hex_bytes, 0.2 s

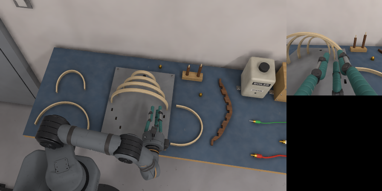R 58 1279 598, 12 14 98, 74 -68 0, 26. Base. Camera 1400, 0 88 47, 100 0 0

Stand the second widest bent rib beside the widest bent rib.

84076D73298772B855CC3800800800
